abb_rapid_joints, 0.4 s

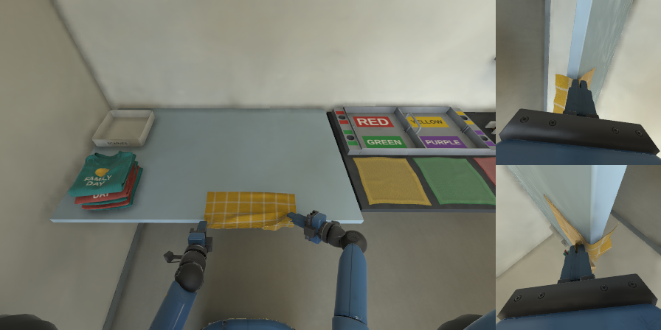R joints 20 -7 93 68 -71 -153, 500 -162 42, 59 72 -37, -53 -1 -85, 2. L joints -17 -25 110 -36 -28 -50, 466 162 40, 89 1 -45, 45 0 89, 2. Torso joints 666. Base. Head 0 50. Camera 107 0 808, 64 0 -77, 0 -100 0
T_ROB_R: MoveAbsJ [20.2,-6.8,92.7,68.1,-70.9,-152.7], vmax, fine, tool0;
T_ROB_R: g_MoveTo 2.2;
T_ROB_L: MoveAbsJ [-16.9,-24.6,109.8,-35.7,-27.9,-49.8], vmax, fine, tool0;
T_ROB_L: g_MoveTo 1.8;
Set_torso [666.2];
Set_base [0.0,0.0,0.0];
Set_head [0.0,49.9];

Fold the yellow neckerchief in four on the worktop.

T_ROB_R: MoveAbsJ [20.5,-8.1,93.2,69.2,-69.8,-155.3], vmax, fine, tool0;
T_ROB_R: g_MoveTo 4.2;
T_ROB_L: MoveAbsJ [-18.1,-25.7,106.3,-52.4,-22.3,-32.7], vmax, fine, tool0;
T_ROB_L: g_MoveTo 0.0;
Set_base [-0.2,0.0,0.0];
Set_head [0.0,50.0];
